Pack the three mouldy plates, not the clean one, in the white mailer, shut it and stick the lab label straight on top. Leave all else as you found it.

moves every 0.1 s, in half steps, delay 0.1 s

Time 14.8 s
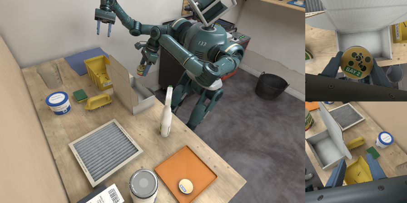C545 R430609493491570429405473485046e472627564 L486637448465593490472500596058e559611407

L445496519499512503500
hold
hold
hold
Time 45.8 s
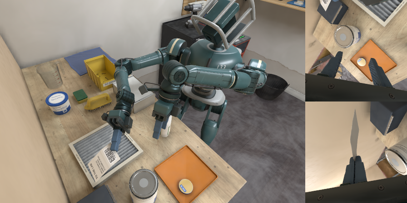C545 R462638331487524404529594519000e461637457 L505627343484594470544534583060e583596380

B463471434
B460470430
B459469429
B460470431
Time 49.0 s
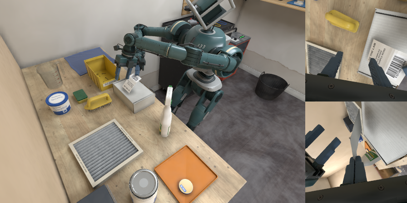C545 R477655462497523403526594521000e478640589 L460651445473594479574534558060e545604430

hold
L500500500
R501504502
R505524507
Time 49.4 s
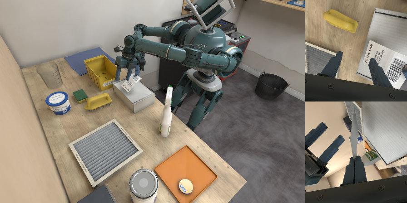C545 R477655461497523403526594521000e478640589 L460652446473594479574534558060e545604430

R511546513
R511552513499500498500
R510548509
R506542506 L499500498
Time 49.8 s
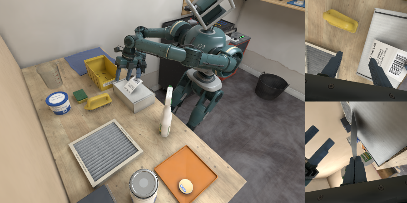C545 R479663464497523403527594522000e480646591 L460652446473594479574534558060e545604430

R506536506
R503520503
R503506501
hold
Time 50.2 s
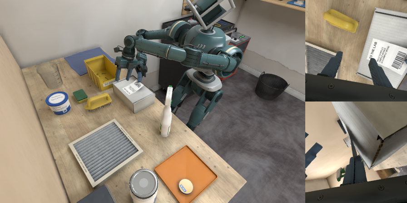C545 R480671465497523403527594522000e482652592 L460652445473594479574534558060e545605430

hold
L500540500
L500578500
L500588500
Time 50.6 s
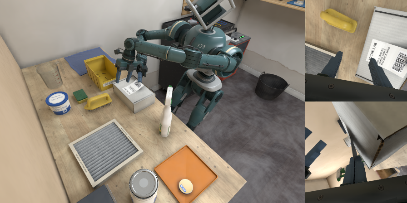C545 R481671465497523403527594522000e482652592 L460658445473594479574534558060e545606429

L500574500
L500552500
R500500500498500501514 L500532500
R497494499 L500516500
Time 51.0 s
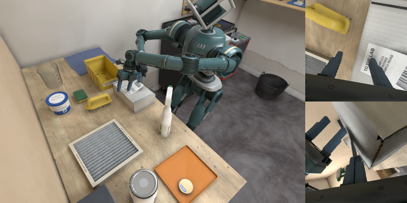C545 R481671465497523403527594522000e482652592 L460672445473594479574534558059e544613427

R497492497500500500500
R497494499
hold
hold
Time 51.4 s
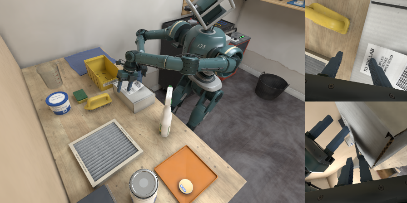C545 R480669465497523403527594521014e482651592 L460672445473594479574534558059e544613427

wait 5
R497502497
hold
hold
hold
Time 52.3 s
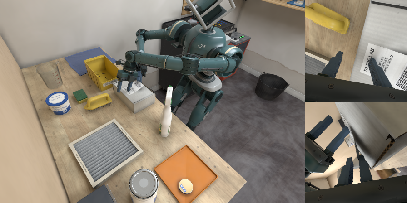C545 R480670464497523403527594521014e481651592 L460672445473594479574534558059e544614427

R499496522502504495500
R497490541504508492500e516482541
R496488548505510490500e519474548
R493486547506512487540e521476541 L500508500
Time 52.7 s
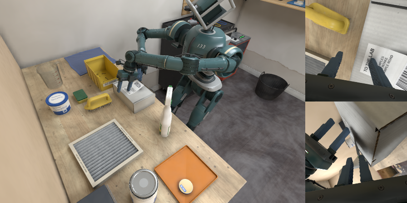C545 R480668470494525403531593522014e483649596 L460672445473594479574534558059e544614427

R483480544507516485540e520474540 L500494500
R476474542508520480540e518470534 L504482505
R476470540510522480536 L527482524
R478468539510522480500 L550494542
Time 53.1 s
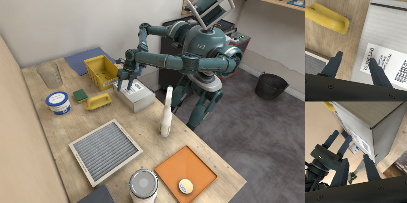C545 R476663480485531406546586521037e488643605 L461670446473594479574534558060e544613427

R476468540510522480500 L538514529
R474470541510522480500 L514530510
R476472540510522480500 L500524500
R478472541509522478500 L500508500
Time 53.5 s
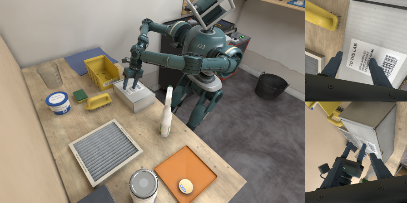C545 R471655489475541412562576518060e492637611 L468672451473594479574535558059e546611424

R476472542509522478500 L500496500
R477472538510520480500 L503482503
R487482524507512489500 L527482522
R496494508503504497500 L550496540
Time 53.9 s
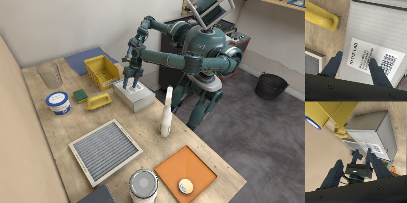C545 R467649498469551420575565512060e495633614 L469670452473594479574534558060e547610424

R500500500 L536516530
L512528511e498502501
L501522502
L500512500
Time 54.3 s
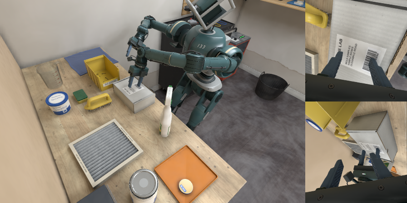C545 R467649498469552420576564512060e495633614 L475673457473594479574535558059e548608422

hold
hold
L500492500
L500470500
L501436497
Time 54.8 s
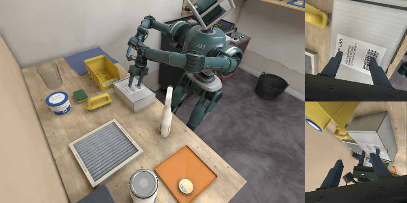C545 R467649498469552420576564512060e495633614 L476671457473594479574534558060e548607423

L511412494
L531414487
L554426479
L567434475502498499500
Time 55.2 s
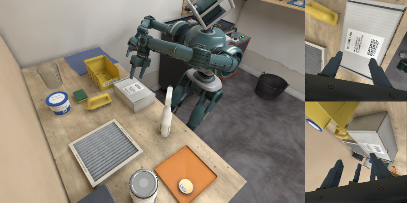C545 R467649498469551420576564512060e495633614 L480654455473594479574535558060e553600421

L567442475
L541466484
L513490495
hold
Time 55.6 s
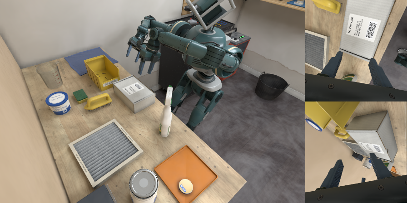C545 R467649498469552420576564512060e495633614 L492644451473594479573534559060e563594413

hold
hold
L500500500
L500500500
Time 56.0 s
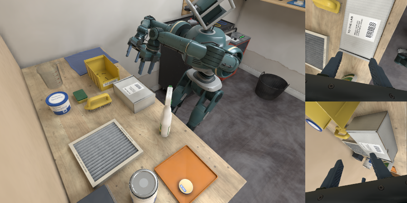C545 R467649498469552420576564512060e495633614 L492644451473594479573534559060e563594413

hold
hold
hold
hold
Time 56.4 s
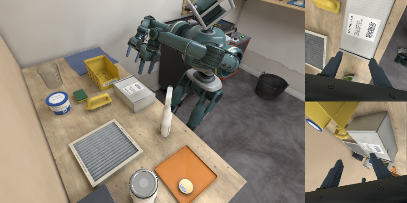C545 R467649498469552420576564512060e495633614 L492644451473594479573534559060e563594413

done
